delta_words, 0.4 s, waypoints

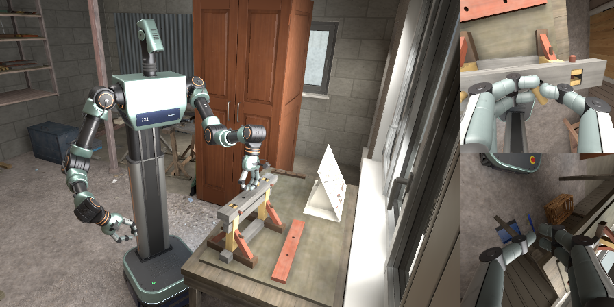R -394 826 1010, 48 79 38, 53 -61 58, 3, tips 0 -11 146, 12 10 147, -12 9 147. L 90 621 1053, -7 97 -24, -63 -23 -74, 2, tips 0 12 129, 12 -5 129, -12 -10 131. Base. Camera 915, 1 40 92, 100 -3 0

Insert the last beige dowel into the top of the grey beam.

R down 1 away 1 tipaway 0t500500500m500500500 L left 2 up 2 near 2 tipnear 13 cw 13 tipright 2 close 2t500498499i500499501m500504498 B500500500
